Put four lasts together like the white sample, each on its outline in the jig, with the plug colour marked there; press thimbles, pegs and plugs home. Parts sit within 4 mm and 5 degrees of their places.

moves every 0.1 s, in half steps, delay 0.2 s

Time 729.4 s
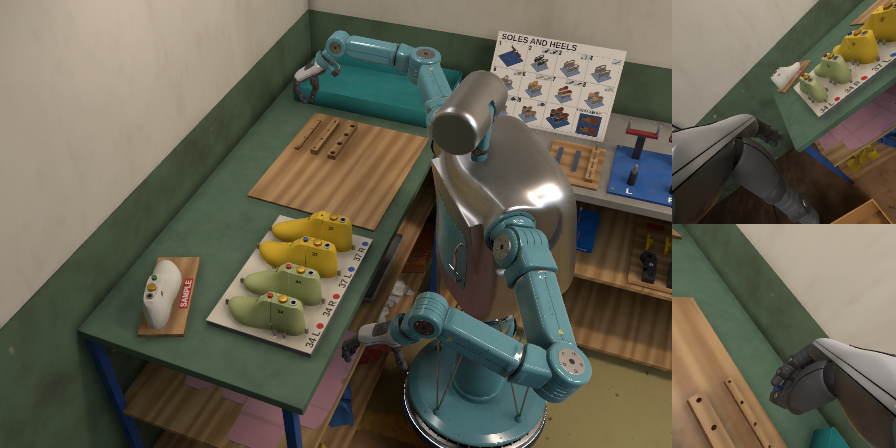C543 R467822747500600501400500509004t516538624i524556625m506558625e558778722 L513816482500600500596500472096t515512623i521394624m504394625e600793455

R481500386498468500500
R485500386498468500500
R491500386498470500500
R497502386500472500500
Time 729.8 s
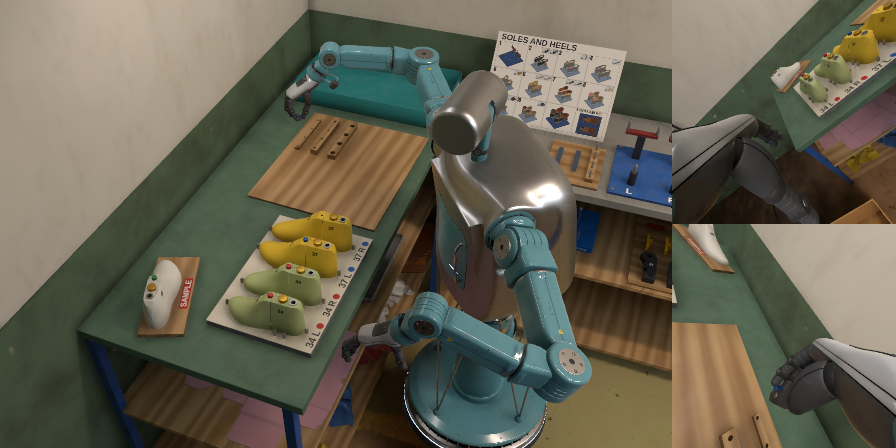C543 R462822723499600500401500485004t516538624i524556625m506558625e557778722 L513816482500600500596500472096t515512623i521394624m504394625e600793455

R501500386500472500500
R505500386498472500500
R509500386498474500500
R513500386498476500500
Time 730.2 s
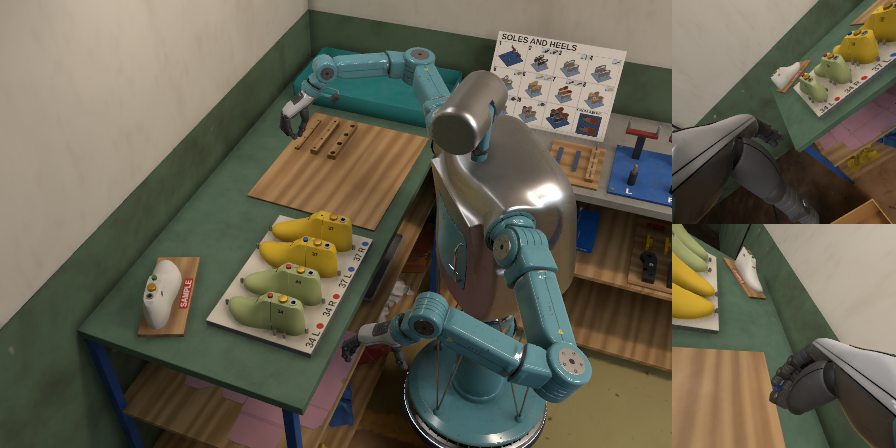C543 R461822699499600501407500464004t516538624i524556625m506558625e553779721 L513816482500600500596500472096t515512623i521394624m504394625e600793455

R519500388500478498500
R525500388500480498500
R527500390498482500500
R531500392498482500500
